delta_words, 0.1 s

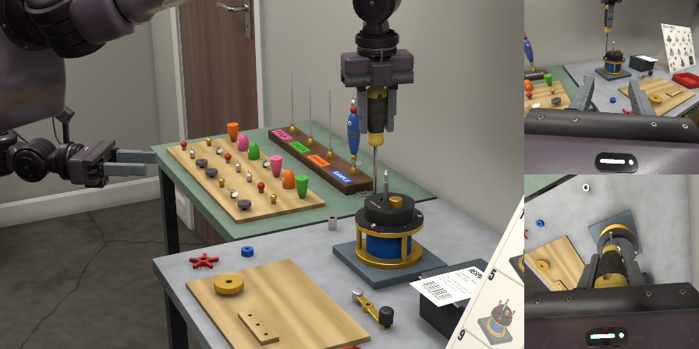R 173 456 1382, 0 100 0, 100 0 10, 33. L -227 533 1443, 98 -1 -20, -20 0 -98, 49. Base. Camera 693, -1 36 93, 100 4 0

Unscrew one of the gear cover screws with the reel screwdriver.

R left 1 near 1 cw 28 close 33 L right 0 tipaway 0 B500500500
